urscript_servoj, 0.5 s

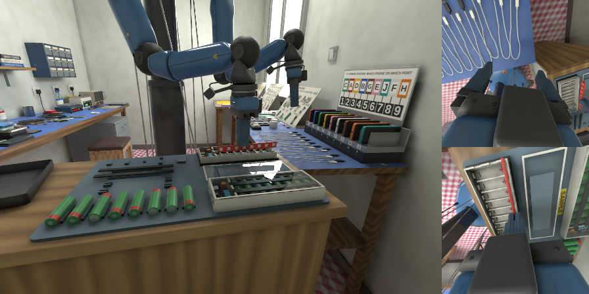R joints -30 20 78 1 -96 -41, 498 27 933, 1 2 -100, 95 -32 0, 3. L joints 26 -6 123 0 -109 15, 379 360 1008, 13 6 -99, 65 -76 4, 94. Torso joints 816. Base. Camera 926 -296 1102, -81 48 -33, 51 86 1
servoj([-0.5196, 0.3480, 1.3535, 0.0149, -1.6778, -0.7233]) # right
rq_move(248) # right
servoj([0.4526, -0.1002, 2.1492, 0.0056, -1.9021, 0.2607]) # left
rq_move(0) # left
set_torso([0.816])
set_base([0.000, 0.000, 0.0000])

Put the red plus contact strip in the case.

servoj([-0.5184, 0.3504, 1.3135, 0.0153, -1.6489, -0.7249]) # right
rq_move(255) # right
set_base([0.000, 0.000, 0.0001])
